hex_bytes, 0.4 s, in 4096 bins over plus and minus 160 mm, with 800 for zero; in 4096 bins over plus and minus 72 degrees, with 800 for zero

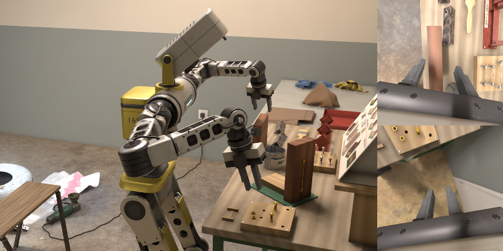R 184 614 1213, 30 95 -7, 85 -30 -43, 24. L 332 631 2022, 21 93 30, 84 -2 -54, 60. Base. Camera 1667, 0 33 94, 100 0 0

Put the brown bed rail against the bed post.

800800800800800800C8283D78990088A7EC6D7747800800800
